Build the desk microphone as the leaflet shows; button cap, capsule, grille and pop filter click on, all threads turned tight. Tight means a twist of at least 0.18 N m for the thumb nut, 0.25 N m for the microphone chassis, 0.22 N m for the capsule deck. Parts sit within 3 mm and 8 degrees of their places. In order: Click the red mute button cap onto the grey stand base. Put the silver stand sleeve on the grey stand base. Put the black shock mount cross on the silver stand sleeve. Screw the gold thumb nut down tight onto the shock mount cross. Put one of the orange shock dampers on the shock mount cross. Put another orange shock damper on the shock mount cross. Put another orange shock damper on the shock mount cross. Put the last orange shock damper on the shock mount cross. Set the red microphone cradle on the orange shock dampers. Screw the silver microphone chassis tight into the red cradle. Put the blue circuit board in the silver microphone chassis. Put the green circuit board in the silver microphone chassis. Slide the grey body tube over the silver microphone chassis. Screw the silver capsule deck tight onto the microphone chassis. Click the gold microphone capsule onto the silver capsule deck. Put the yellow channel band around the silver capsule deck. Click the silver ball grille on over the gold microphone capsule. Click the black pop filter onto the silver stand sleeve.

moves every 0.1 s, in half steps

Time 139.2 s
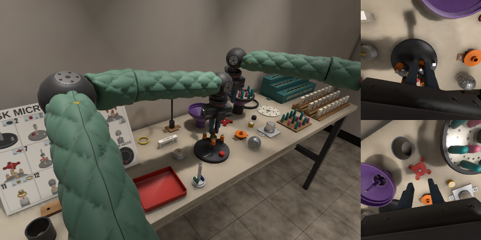C532 R563618482500600500593500537033e668558410 L539627432500600500596500529016e439553356

hold
hold
R498504498502496502500 L498490496
R498518498506490504500 L498478496e506500504
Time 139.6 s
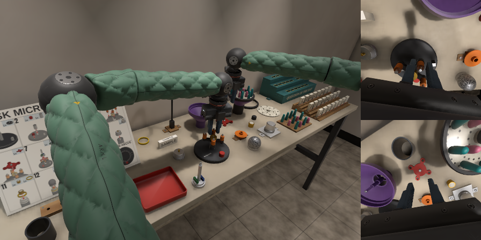C532 R563618482500600501593500538033e668558409 L539627432500600500596500529024e439553356

R498544500512480505529 L498456494e506486500
R496576502519466509500 L495432490e504476494
R496582504519464511500 L480428469e483474479
R496558502515474509500 L456448439e454486463
